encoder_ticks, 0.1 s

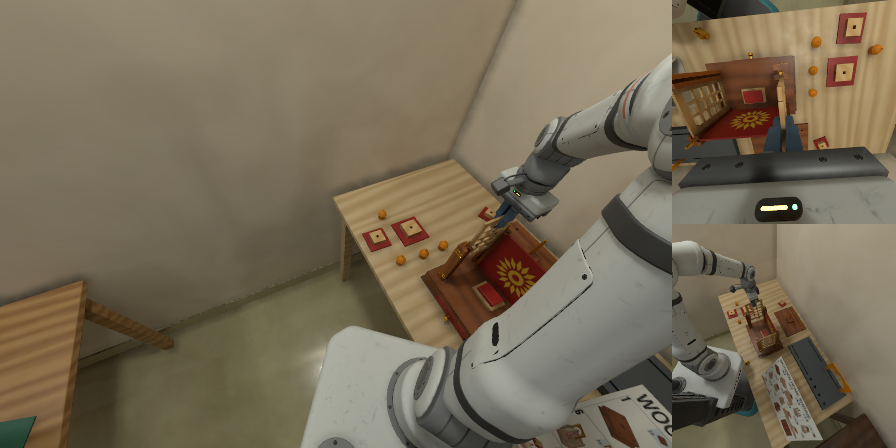R joints 15 11 120 0 49 36, 462 -111 316, 0 0 -100, 78 62 0, 5. Torso joints 537. Base. Camera -5 169 819, 57 15 -81, 26 -97 0
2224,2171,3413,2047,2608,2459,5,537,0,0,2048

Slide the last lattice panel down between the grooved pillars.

2224,2222,3448,2047,2520,2458,0,537,0,0,2048
